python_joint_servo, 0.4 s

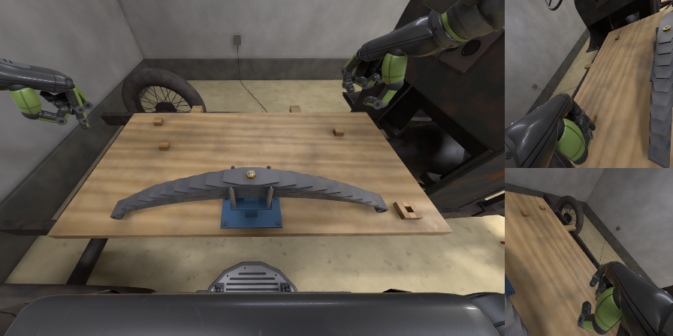R joints 148 60 -115 116 106 -70 32, 413 -214 282, 0 0 -100, 92 38 0, 17, tips 17 24 106, 17 70 108, 6 43 74, -10 40 66, -21 39 59. L joints 106 84 -73 106 110 -85 -12, 392 364 240, 0 0 -100, -77 63 0, 0, tips 21 -44 80, 17 -48 124, 6 -44 74, -10 -40 66, -23 -38 60. Torso joints 305. Base. Head 0 52. Camera 96 0 466, 62 0 -79, 0 -100 0
right.servo_j([2.577, 1.055, -2.007, 2.025, 1.855, -1.229, 0.559])
right.gripper.move(0.017)
right.move_thumb(0.017, 0.024, 0.106)
right.move_index(0.017, 0.070, 0.108)
right.move_middle(0.006, 0.043, 0.074)
right.move_ring(-0.010, 0.040, 0.066)
right.move_little(-0.021, 0.039, 0.059)
left.servo_j([1.845, 1.469, -1.273, 1.855, 1.926, -1.476, -0.204])
left.gripper.move(0.000)
left.move_thumb(0.021, -0.044, 0.080)
left.move_index(0.017, -0.048, 0.124)
left.move_middle(0.006, -0.044, 0.074)
left.move_ring(-0.010, -0.040, 0.066)
left.move_little(-0.023, -0.038, 0.060)
torso.move(0.305)
base.move(0.000, 0.000, 0.000)
head.move(-0.004, 0.908)

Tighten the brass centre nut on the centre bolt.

finish()
